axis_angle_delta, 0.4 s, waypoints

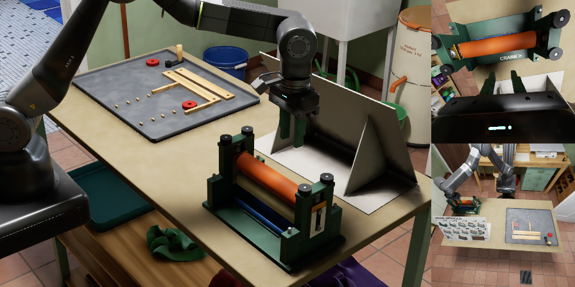R 528 -426 203, 0 -1 -100, 4 100 -1, 35. Base. Camera -288 -1275 890, 50 70 -51, 81 -59 -1

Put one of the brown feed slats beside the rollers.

position: 2.6 15.0 -2.5; rotation: 0.02 0.02 1.00 19.8; gripper: 3.9
base: 0.0 0.0 0.0
